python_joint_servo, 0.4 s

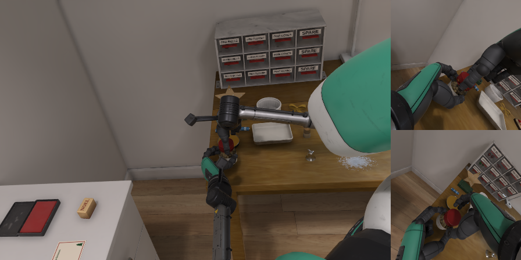R joints 60 24 -52 85 16 -95 77, 623 -157 90, 1 1 -100, 78 -62 0, 62, tips 15 8 124, 24 85 126, 6 85 125, -10 40 66, -22 39 60. L joints 40 4 -52 65 -22 -9 130, 620 -148 48, 26 -93 -26, -96 -27 -1, 47, tips 15 -16 124, 24 -78 125, 7 -78 125, -10 -43 56, -22 -42 51. Torso joints 220. Camera 15 324 771, 66 -42 -62, -63 -76 -16
right.servo_j([1.052, 0.414, -0.912, 1.477, 0.273, -1.664, 1.346])
right.gripper.move(0.062)
right.move_thumb(0.015, 0.008, 0.124)
right.move_index(0.024, 0.085, 0.126)
right.move_middle(0.006, 0.085, 0.125)
right.move_ring(-0.010, 0.040, 0.066)
right.move_little(-0.022, 0.039, 0.060)
left.servo_j([0.702, 0.074, -0.902, 1.140, -0.393, -0.153, 2.276])
left.gripper.move(0.047)
left.move_thumb(0.015, -0.016, 0.124)
left.move_index(0.024, -0.078, 0.125)
left.move_middle(0.007, -0.078, 0.125)
left.move_ring(-0.010, -0.043, 0.056)
left.move_little(-0.022, -0.042, 0.051)
torso.move(0.220)

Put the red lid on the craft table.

right.servo_j([1.062, 0.383, -0.911, 1.444, 0.250, -1.711, 1.396])
right.gripper.move(0.060)
right.move_thumb(0.015, 0.010, 0.124)
right.move_index(0.023, 0.083, 0.126)
right.move_middle(0.006, 0.083, 0.125)
right.move_little(-0.021, 0.039, 0.060)
left.servo_j([0.701, 0.072, -0.899, 1.137, -0.395, -0.149, 2.276])
left.gripper.move(0.031)
left.move_thumb(0.019, -0.063, 0.106)
left.move_index(0.022, -0.054, 0.120)
left.move_middle(0.005, -0.056, 0.118)
left.move_little(-0.021, -0.041, 0.052)
